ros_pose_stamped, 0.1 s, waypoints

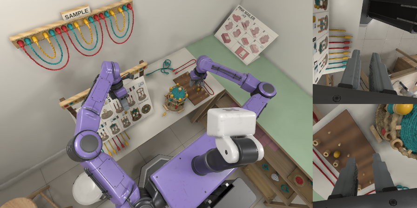R 424 -420 177, 0 0 -100, 41 91 0, 27. L 470 67 312, -50 1 -87, -87 2 50, 19. Base. Camera 122 215 1096, 31 -33 -89, -59 -80 9
right_pose: {position: {x: 0.4239, y: -0.4201, z: 0.1766}, orientation: {x: -0.209, y: -0.978, z: -0.002, w: 0.000}}
right_gripper: {position: 0.0273}
left_pose: {position: {x: 0.4703, y: 0.0674, z: 0.3123}, orientation: {x: 0.675, y: -0.691, z: -0.186, w: 0.179}}
left_gripper: {position: 0.0186}
base: {forward: 0.0000, left: 0.0000, turn_left: 0.000}

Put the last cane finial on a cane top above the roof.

right_pose: {position: {x: 0.4220, y: -0.4408, z: 0.1540}, orientation: {x: -0.322, y: -0.947, z: -0.002, w: 0.000}}
left_pose: {position: {x: 0.4701, y: 0.0671, z: 0.3127}, orientation: {x: 0.674, y: -0.690, z: -0.189, w: 0.181}}
base: {forward: 0.0000, left: 0.0000, turn_left: 0.001}
